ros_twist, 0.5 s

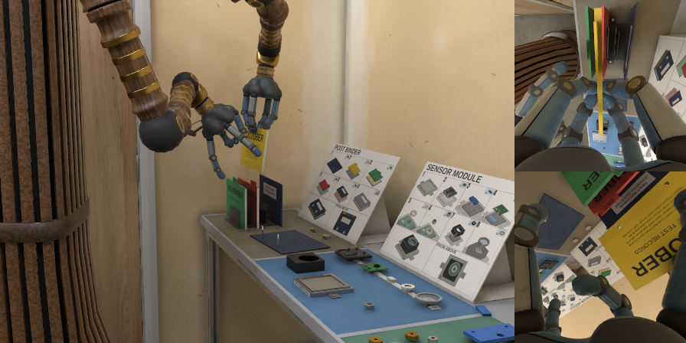R 447 295 276, 64 21 -74, 69 25 68, 64, tips 0 -110 179, 131 0 167, 0 -26 114, -131 0 167. L 491 424 332, -15 -5 -99, 46 88 -11, 8, tips 0 14 177, 13 -2 177, 2 -13 177, -12 3 177. Base. Camera 419 -1686 525, 3 99 -16, 100 -3 0

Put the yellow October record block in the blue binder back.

right_twist: {linear: {x: -0.079, y: 0.094, z: 0.084}, angular: {x: 0.20, y: -0.54, z: -0.04}}
right_gripper: {position: 0.065}
right_thumb: {thumb_x: 0.000, thumb_y: 0.000, thumb_z: 0.000}
right_index: {index_x: 0.000, index_y: 0.000, index_z: 0.000}
right_middle: {middle_x: 0.000, middle_y: 0.000, middle_z: 0.000}
right_ring: {ring_x: 0.000, ring_y: 0.000, ring_z: 0.000}
left_twist: {linear: {x: -0.029, y: -0.091, z: 0.052}, angular: {x: -0.16, y: 0.54, z: 0.02}}
left_gripper: {position: 0.000}
left_thumb: {thumb_x: 0.000, thumb_y: 0.000, thumb_z: -0.002}
left_index: {index_x: 0.000, index_y: 0.004, index_z: -0.002}
left_middle: {middle_x: -0.002, middle_y: 0.001, middle_z: -0.001}
left_ring: {ring_x: 0.000, ring_y: -0.004, ring_z: 0.000}
cmd_vel: {linear: {x: 0.000, y: 0.000}, angular: {z: 0.000}}
